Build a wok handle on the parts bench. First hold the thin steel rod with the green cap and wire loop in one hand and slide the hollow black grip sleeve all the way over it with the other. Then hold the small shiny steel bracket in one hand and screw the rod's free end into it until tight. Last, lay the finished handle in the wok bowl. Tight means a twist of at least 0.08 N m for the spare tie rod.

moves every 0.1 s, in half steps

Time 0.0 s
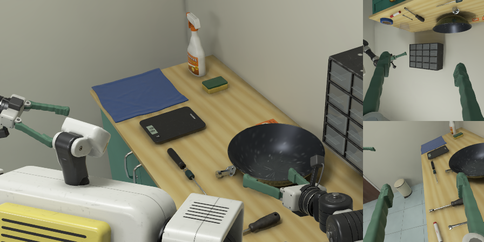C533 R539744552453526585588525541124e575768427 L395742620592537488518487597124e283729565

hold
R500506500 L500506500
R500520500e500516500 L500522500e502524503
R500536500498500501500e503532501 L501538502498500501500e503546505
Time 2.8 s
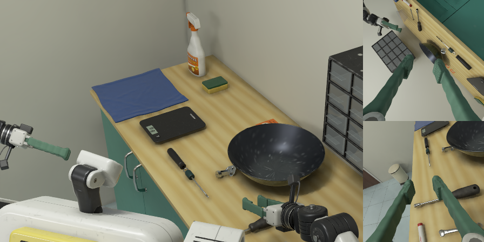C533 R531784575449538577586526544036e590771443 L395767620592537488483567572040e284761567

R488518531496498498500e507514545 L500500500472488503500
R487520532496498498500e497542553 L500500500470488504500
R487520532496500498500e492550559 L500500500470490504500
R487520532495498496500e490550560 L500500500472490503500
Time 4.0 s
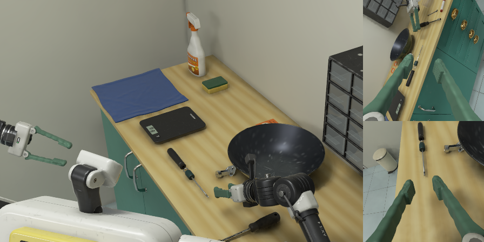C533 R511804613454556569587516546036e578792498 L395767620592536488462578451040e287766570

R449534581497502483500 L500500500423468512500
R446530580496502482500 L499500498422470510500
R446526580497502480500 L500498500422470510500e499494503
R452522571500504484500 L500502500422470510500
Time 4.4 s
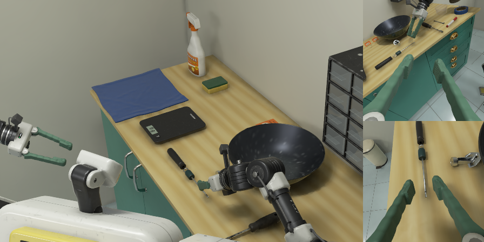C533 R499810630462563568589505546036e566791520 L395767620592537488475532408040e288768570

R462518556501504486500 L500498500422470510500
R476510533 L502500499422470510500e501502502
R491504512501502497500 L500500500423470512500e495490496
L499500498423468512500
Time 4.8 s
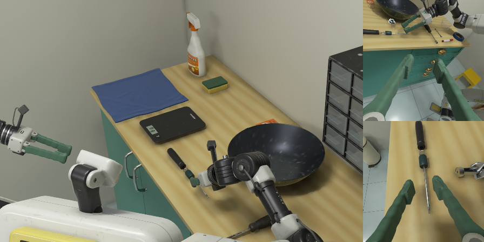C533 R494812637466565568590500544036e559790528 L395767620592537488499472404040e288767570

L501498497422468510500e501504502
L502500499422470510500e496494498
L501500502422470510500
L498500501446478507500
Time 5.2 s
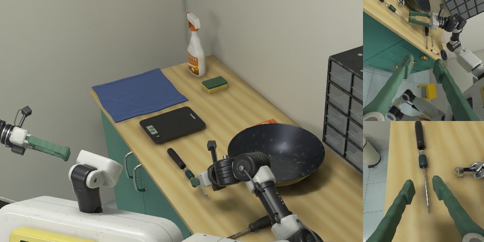C533 R494812637467565568590500544036e559790528 L395767620592537488520428433040e288767570

L500502500478492502500
L500500500496498500500
L500500500
hold
hold
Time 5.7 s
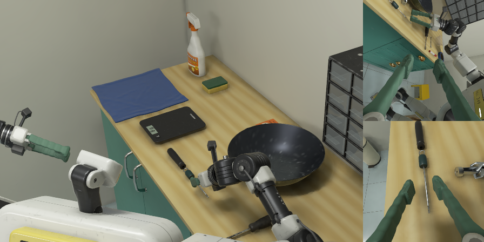C533 R495812637467565568590500544036e559790528 L395767620592537488523422442040e288768570

R499508510
R495520522
R491530524
R492538521
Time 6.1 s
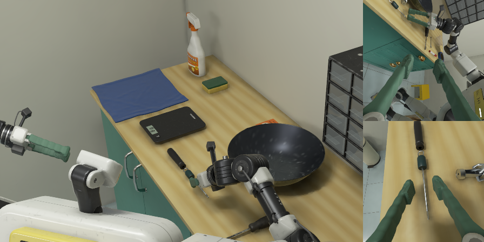C533 R494816640466565568590500544036e557791529 L395767620592537488523422442040e288768570

R492532517
R495520510
R499510505
hold
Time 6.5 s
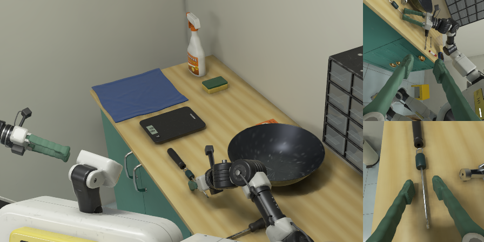C533 R492821643466565568590500544036e555793529 L395767620592537488523422442040e288768570

hold
R500500500500500500464
hold
hold
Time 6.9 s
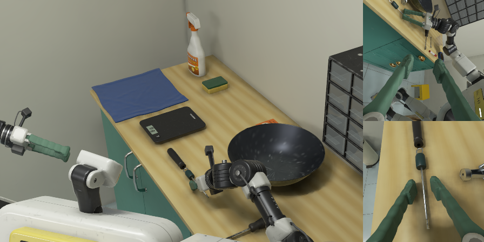C533 R492821643466565568590500544027e555793529 L395767620592537488523422442040e288768570

hold
hold
hold
hold
hold
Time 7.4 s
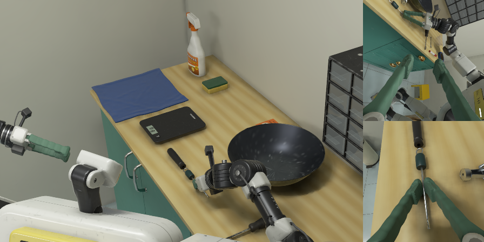C533 R492821643466565568590500544003e555793529 L395767620592537488523422442040e288768570

R503476493 L512502497495502499500
R505452485 L526506496489502497500e513508513
R495436473500492500500 L536508497484504496500e515504517
R480430463501484502500 L542510496481504495500e524512523
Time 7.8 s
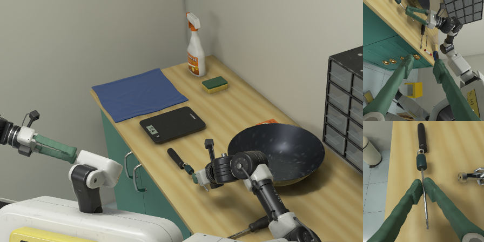C533 R492810638464564568588500547003e557789530 L401769619593533482520416449040e291769573

R462436457501476502500 L545510496481504495500
R448450454501468502500 L546512498481504495500
R443454453504466502500e515470505 L546512498481504495500
R444454450505466504500e516470504 L546510498479504496500
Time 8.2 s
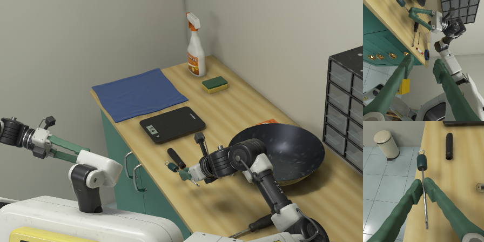C533 R481799628449562559575499566003e560783531 L412771619593526474515409462040e299775579

R444452447505466504500e518466503 L547508497479504496500
R442454447505464504500e516464504 L546510498480504498500
R443452448506464506500e508472505 L546510498482504497500
R443452448504466507500 L544510499481504495500
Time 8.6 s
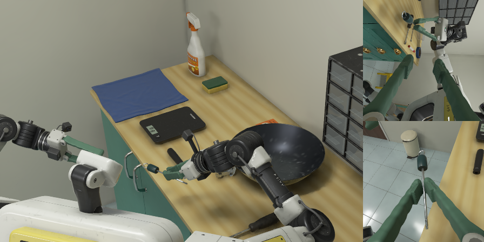C533 R468788616433558547556498583003e563776532 L422773618592520467512404476040e308780585

R443452448507466507500 L538508498484504496500
R446454451507468507500e499482510 L529506498487502498500
R460464461504476507500e508476505 L516502500493500500500
R475478475503484505500e507482500
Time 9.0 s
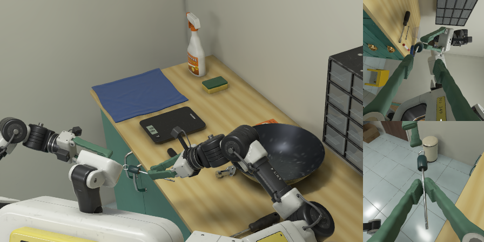C533 R458780607423553534538496592003e563772534 L427774618592516464510402484040e314784587

R490490487
hold
hold
hold
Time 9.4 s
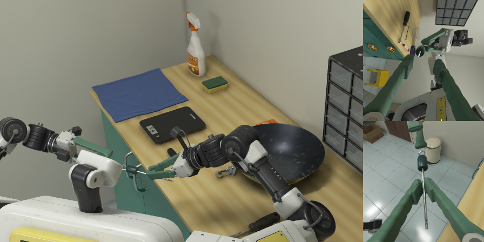C533 R458779606422552533537496593003e564771534 L427774618592516465510402484040e314784587

L514510496497504495500
L531518490495506489500
L544520487495506489500
L548516482496504493500
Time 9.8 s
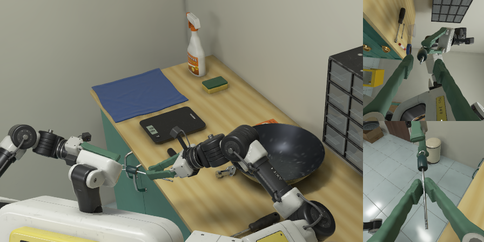C533 R458779606422553533537496593003e564771534 L433778616592509461504401486040e319788588

L549508480
L546504479499500498500
L536504483
L524504490
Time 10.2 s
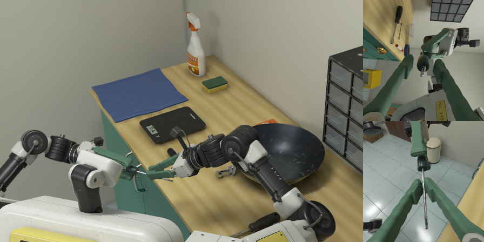C533 R458779606422552533537496593003e564771534 L443779612591507460502401488040e325793588

L511500495
hold
hold
L500500500500500500460
hold
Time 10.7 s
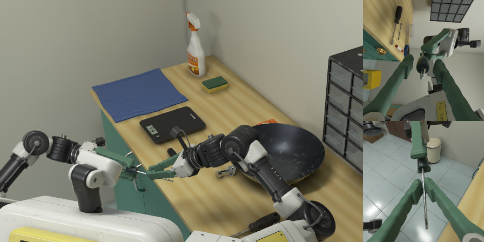C533 R458779606422552533537496593003e564771534 L445779611591507460502401487040e326794588

hold
hold
hold
hold
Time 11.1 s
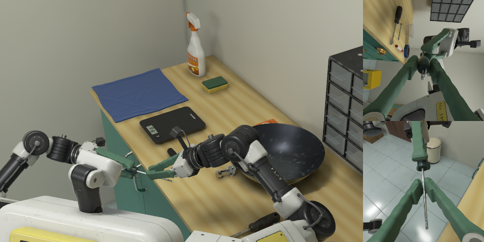C533 R458779606422552533537496593003e564771534 L445779611591507460502401487022e326794588

hold
hold
R500500500500500500539
hold
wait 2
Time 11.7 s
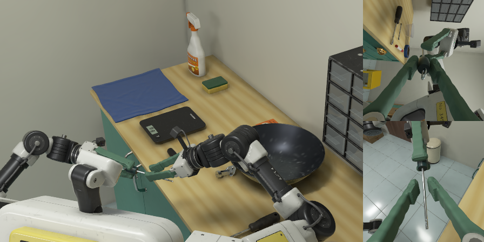C533 R458779606422552533537496593024e564771534 L445779611591507460502401487021e326794588

hold
hold
hold
hold
R503488498
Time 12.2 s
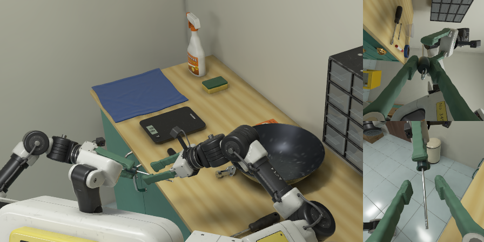C533 R458779606422552533537496593045e564771534 L445779611591507460502401487021e326794588

R511466495
R520464514499506498500 L499502505498498501500
R522486552496516498500 L493508516495496499500
R520512579493522497500 L489512528490494499500
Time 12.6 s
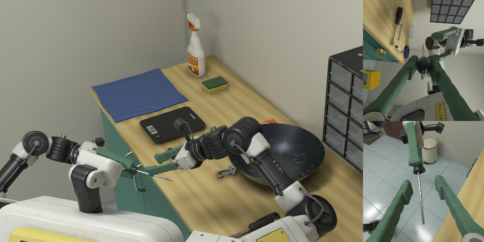C533 R461773611424553537542497591045e564766536 L444780613592506461502401489021e325794588

R518530587493526497500 L485516537486492499500
R519538589495528496500 L485518540486492499500
R518542587495528496500 L485516540486490499500
R519544585495528496500 L485516540486490499500
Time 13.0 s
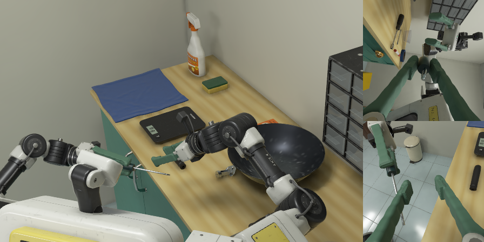C533 R465781630433557548558500581045e558766541 L441783621594502466502400501021e325795586

R520546586495528496500 L483518541486490499500
R520550586498528497500 L486516542483490499500
R520552582498528497500 L486516542483492499500
R522554578498526497500 L485518540486492499500
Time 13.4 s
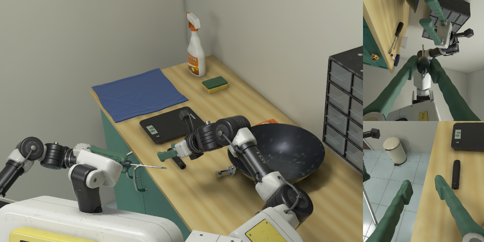C533 R470792649445561558573501568045e550766546 L437787631596497473500401513021e325796586

R524556577498526497500 L485518540486490499500
R524560577498528497500 L485514537486490499500
R523562575500526496500 L488512531488492500500
R521558565500524496500 L493510519493496500500
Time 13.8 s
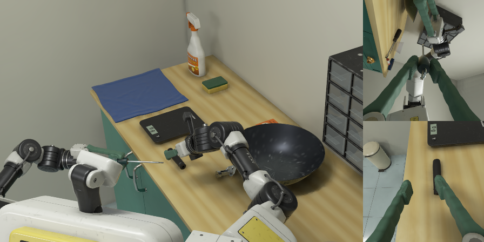C533 R474805666458563565585501553045e541768551 L434791639598494480499403523021e325797586

R518546552500520496500 L498504508
R514532534501514497500
R507514515
hold
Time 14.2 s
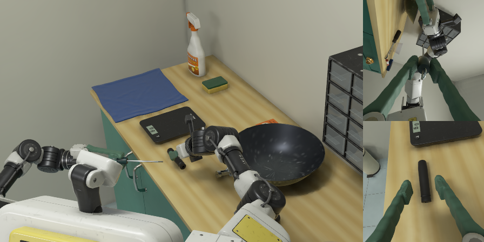C533 R477812674466564569590500545045e535769553 L433791640598494480499403525021e326797586

hold
hold
R495516508
R491530515498502501500
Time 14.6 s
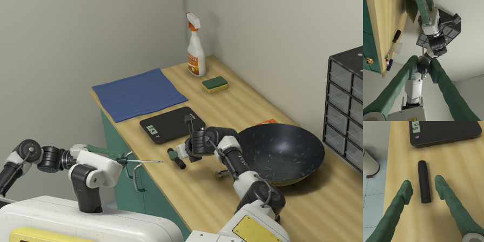C533 R477813674466564569590499544045e534769553 L433791640598494480499403524021e326797586

R488538519
R491536520
R492528514
R495518508
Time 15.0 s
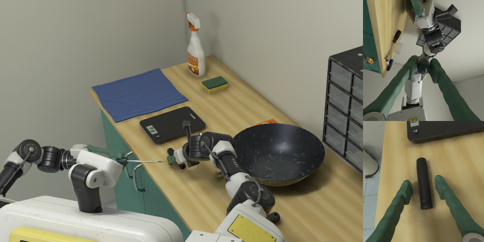C533 R475821678466565568590500544045e528770555 L433791640598494480499403524021e326797586

R500508504
R501502502
hold
R500500500500500500460
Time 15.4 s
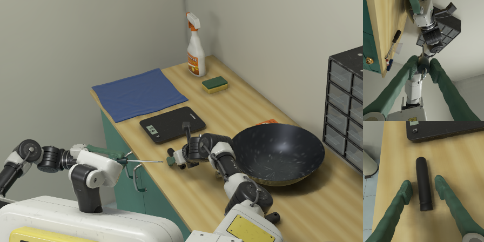C533 R475822679467565569590500544045e527771555 L433791640598494480499403524021e326797586

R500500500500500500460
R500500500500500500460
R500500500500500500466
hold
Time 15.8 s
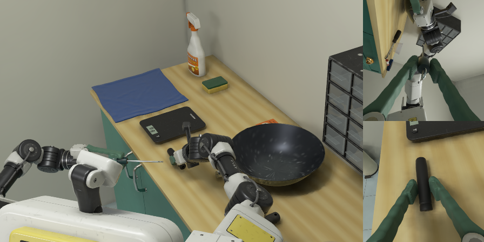C533 R475822679467565569590500544023e527771555 L433791640598494480499403524021e326797586

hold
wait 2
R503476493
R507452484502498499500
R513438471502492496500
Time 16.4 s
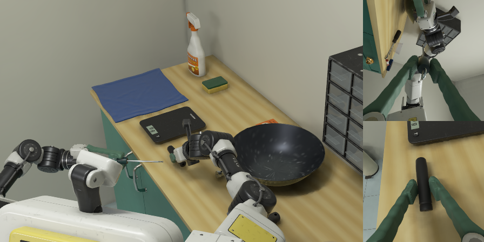C533 R475816677467564569590499544023e531769554 L433791640598494480499403525021e326797586

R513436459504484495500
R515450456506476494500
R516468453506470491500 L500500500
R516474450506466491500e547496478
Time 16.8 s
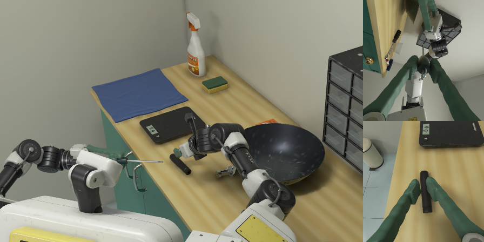C533 R479805667459563566581492558006e543766550 L433791640598494480499403524021e326797586

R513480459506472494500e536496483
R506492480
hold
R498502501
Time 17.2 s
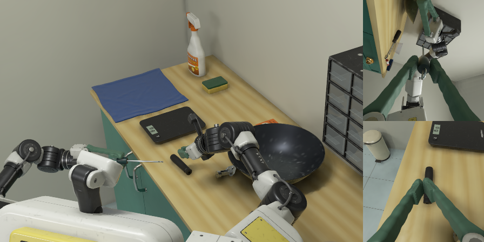C533 R480803662453562563574488567000e548766548 L433791640598494480499403524021e326797586

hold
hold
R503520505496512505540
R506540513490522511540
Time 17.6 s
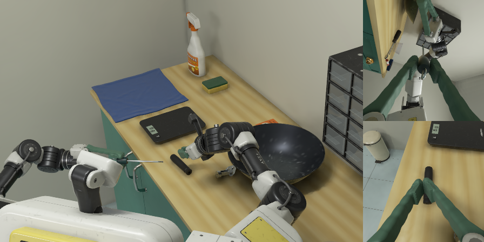C533 R481804663455563563576490564000e547767548 L433791640598494480499403524021e326797586

R504550518487522510540
R501550521491520508540
R494550520496512505531
R487548522
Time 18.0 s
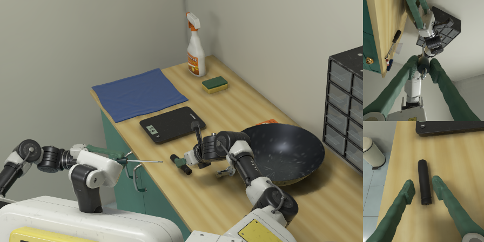C533 R481816667459564565584500554043e542772549 L433791640598494480499403524021e326797586

R490536518
R493524511
R499512505
hold
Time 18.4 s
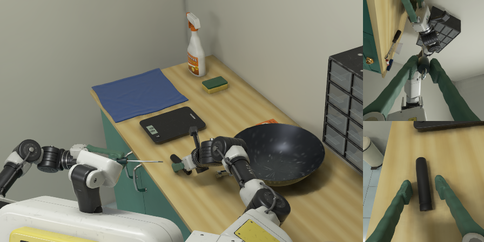C533 R479822670459564565584500554046e538773550 L433791640598494480499403524021e326797586

hold
R500500500500500500460
R500500500500500500460
R500500500500500500460
R500500500500500500460
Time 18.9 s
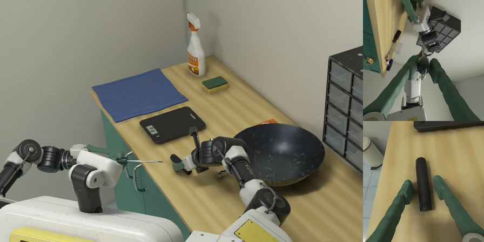C533 R479822670459564565584500553035e538773550 L433791640598494480499403524021e326797586

R500500500500500500466
hold
hold
hold
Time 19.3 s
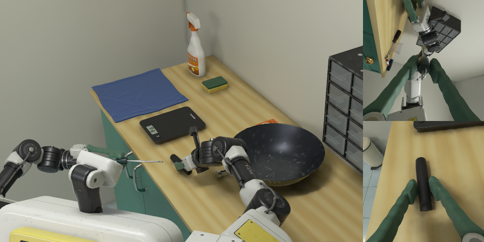C533 R479822670459564565584500553023e538773550 L433791640598494480499403524021e326797586

R503474493 L499502505496502500500
R508448483 L496504509492502502500
R513434471501490497500 L497506514490504504500
R514434458502478496500 L495506515488504503500
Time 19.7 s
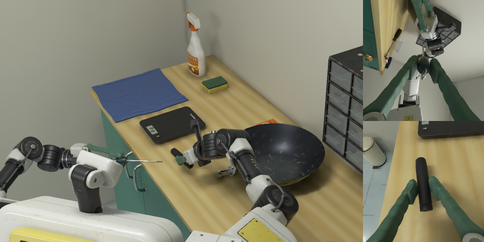C533 R481810665457564564582498557023e543770549 L433792642597494479501405531021e327794588

R514448454502470496500 L495506515489502502500
R512462451504466495500 L496504512492502502500
R510468447503464493500 L498502508
R510466444503462493500
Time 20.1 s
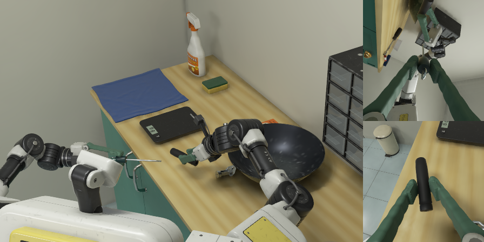C533 R484801654445565553565492576023e552764546 L432793644597494478502406535021e329791591

R511468442503462493500
R511468442504462495500
R512468439504462495500
R511468437503464493500
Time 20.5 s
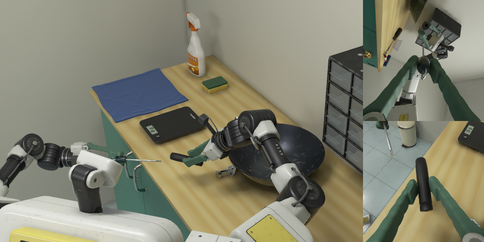C533 R486794641436566540541486590023e558758542 L432793644597494478502406535021e329791591

R504470434503464493500
R497472441501464495500e510454494
R482484467501476497500
R473494493
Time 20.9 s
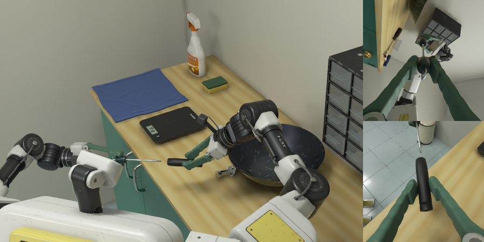C533 R484789631431567527522483596023e561750541 L432793644597494478502406535021e329791591

R479502504
hold
R500500500500500500500
hold
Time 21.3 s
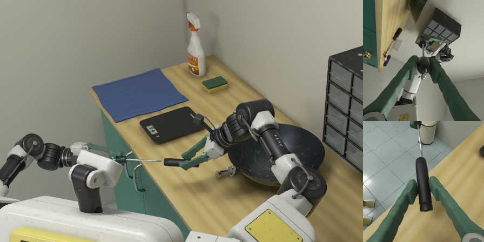C533 R483789632431567527522484596023e559750543 L432793644597494478502406535021e329791591

hold
R496502505
R492504510
R489502509
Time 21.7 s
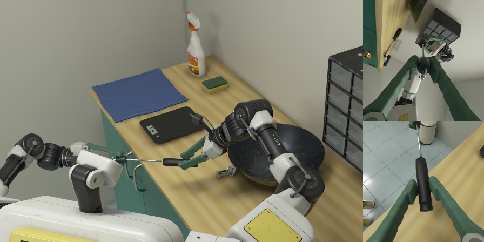C533 R481790633431567527522484596023e558750543 L432793644597494478502406535021e329791591

R487500506
R486500504
R482500504
R472500508
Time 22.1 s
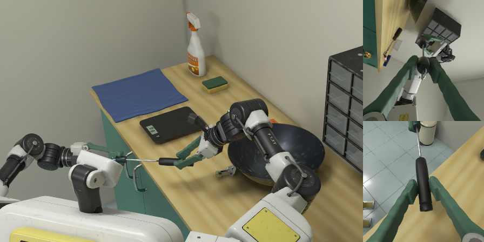C533 R477790634431567527522484596023e556750545 L432793644597494478502406535021e329791591

R461502510
R446502512
R438502514
R434502515
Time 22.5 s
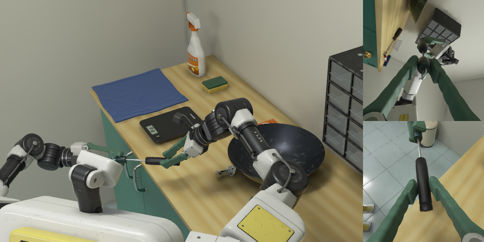C533 R465791637431567527522484596023e549750549 L432793644597494478502406535021e329791591

R436502514
R445502513
R452502510
R465502508
